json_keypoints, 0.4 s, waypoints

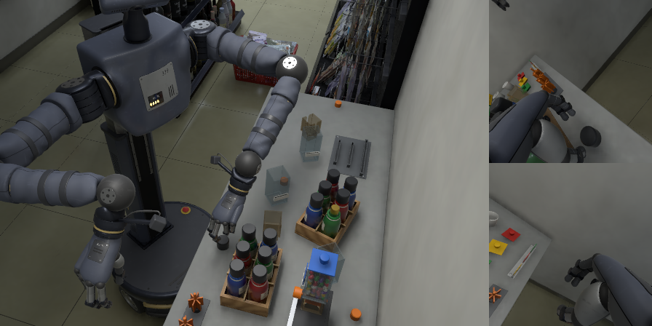R 510 -476 1090, 0 0 -100, 35 -94 0, 38, tips 15 20 125, 23 74 125, 6 74 125, -10 40 66, -22 39 60. L 463 -94 888, -1 1 -100, -13 99 1, 52, tips 15 -13 124, 24 -80 126, 6 -80 125, -10 -40 66, -21 -39 59. Base. Camera 1015 -645 1927, -47 54 -70, 75 67 2
{"right": {"points": [509.7, -475.9, 1210.4, 499.9, -448.3, 1090.4, 520.2, -503.1, 1090.4], "thumb": [14.5, 20.3, 124.6], "index": [23.3, 73.5, 125.5], "middle": [6.2, 73.7, 125.1], "ring": [-9.8, 39.9, 65.7], "little": [-21.6, 39.0, 59.8]}, "left": {"points": [463.4, -94.6, 1007.8, 457.9, -58.3, 888.1, 467.5, -129.4, 887.6], "thumb": [14.9, -13.3, 124.2], "index": [23.5, -80.1, 125.6], "middle": [6.1, -80.0, 125.0], "ring": [-9.8, -40.2, 66.0], "little": [-21.5, -39.1, 59.3]}, "base": [0.0, 0.0, 0.000]}

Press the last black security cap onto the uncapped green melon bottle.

{"right": {"points": [509.4, -475.3, 1211.3, 499.7, -448.0, 1091.3, 519.9, -502.3, 1091.3], "thumb": [14.6, 20.4, 124.6], "index": [23.3, 73.6, 125.5], "middle": [6.2, 73.8, 125.1], "ring": [-9.8, 39.8, 65.6], "little": [-21.4, 39.0, 59.9]}, "left": {"points": [461.3, -95.6, 981.5, 457.2, -59.7, 861.7, 466.4, -130.5, 861.4], "thumb": [14.9, -13.1, 124.2], "index": [23.4, -80.5, 125.4], "middle": [6.4, -80.8, 125.2], "ring": [-10.2, -40.3, 66.2], "little": [-21.3, -39.1, 59.2]}}
